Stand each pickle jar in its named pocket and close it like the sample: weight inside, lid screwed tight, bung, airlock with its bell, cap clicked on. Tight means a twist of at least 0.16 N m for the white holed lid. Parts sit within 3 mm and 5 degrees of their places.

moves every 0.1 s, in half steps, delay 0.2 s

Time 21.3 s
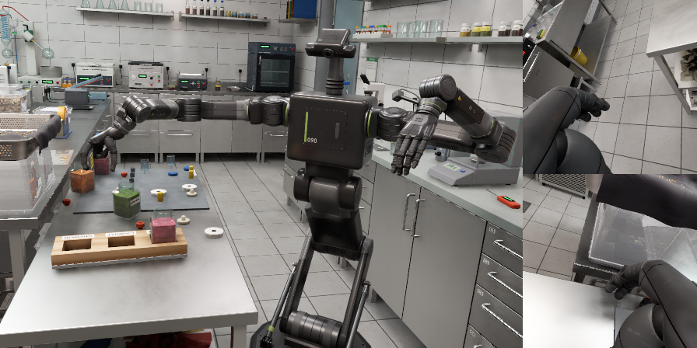C515 R372598618498596471400500506070t515504624i524590625m506590625r490540566l479539560e433559701 L598567547500600500565500576096t515512623i521394624m504394625r487393622l472396602e677558592

R445516552494528502500
R468510531496516501500
R487502512
hold
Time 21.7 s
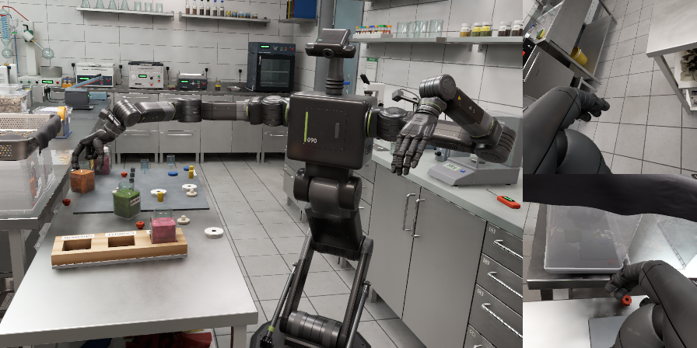C515 R360601629491594467404500527070t515504624i524590625m506590625r490540566l479539560e434560704 L598567547500600500565500576096t515512623i521394624m504394625r487393622l472396602e677558592

hold
R504498499
B502500496
B509498484
B518496467
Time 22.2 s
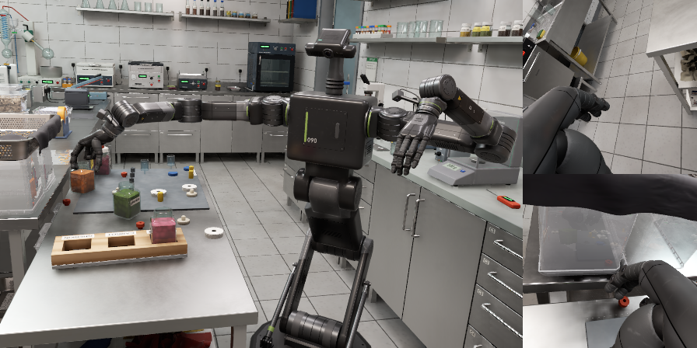C515 R358602631490594467404500529070t515504624i524590625m506590625r490540566l479539560e434560704 L598567547500600500565500576096t515512623i521394624m504394625r487393622l472396602e677558592

B526494451
B532492440
B535490434
B536490433
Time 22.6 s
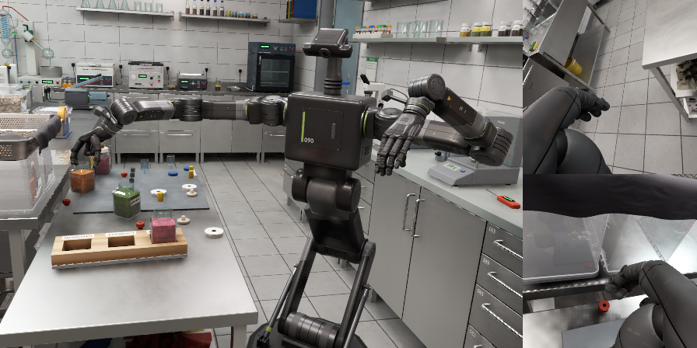C515 R352601645487594468407500537070t515504624i524590625m506590625r490540566l479539560e433560710 L583567540500600499572501570096t515512623i521394624m504394625r487393622l472396602e665558577

R499498504 B533491437
B527493448
B520495461
B511498479
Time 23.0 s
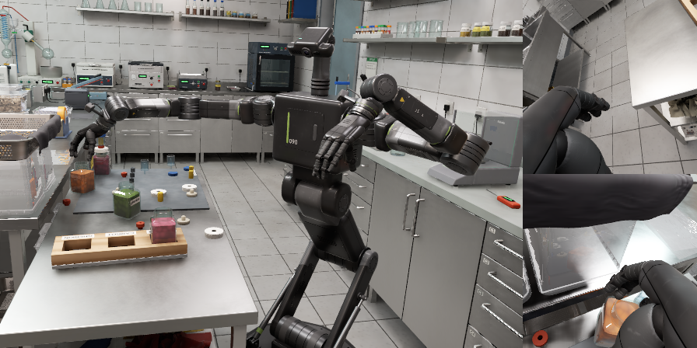C515 R338602675481594471416500554070t515504624i524590625m506590625r490540566l479539560e431560725 L545568527500600500584500555096t515512623i521394624m504394625r487393622l472396602e633558549

hold
hold
hold
hold
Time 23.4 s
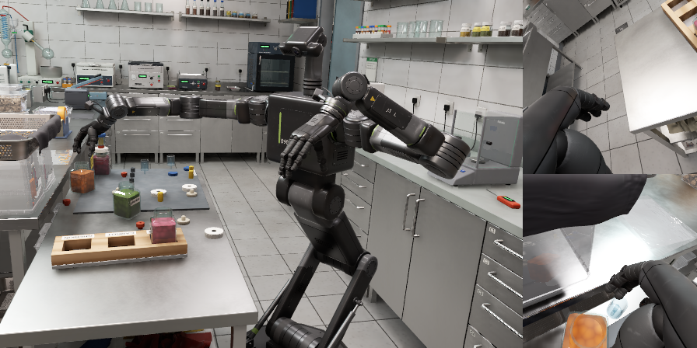C515 R335602688479594472421500561070t515504624i524590625m506590625r490540566l479539560e432560731 L530567525500600500588500548096t515512623i521394624m504394625r487393622l472396602e620558540

hold
hold
hold
hold
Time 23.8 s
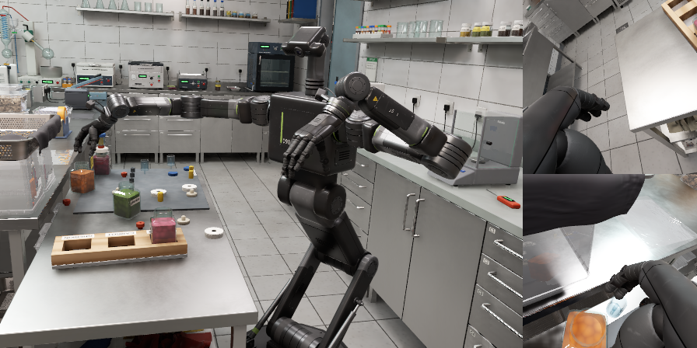C515 R336602688479594472420500561070t515504624i524590625m506590625r490540566l479539560e432560730 L531567525500600500588500548096t515512623i521394624m504394625r487393622l472396602e620558540

hold
R501514498
R500534494
R497550490
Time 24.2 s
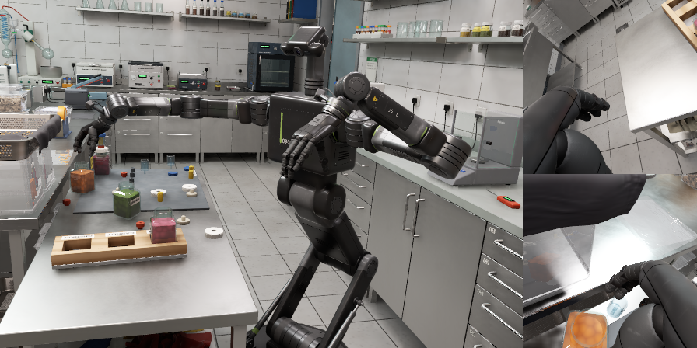C515 R335602688479594472420500561070t515504624i524590625m506590625r490540566l479539560e432560730 L531567525500600500588500548096t515512623i521394624m504394625r487393622l472396602e620558540

R494550487
R494542487
R495532489
R498516494
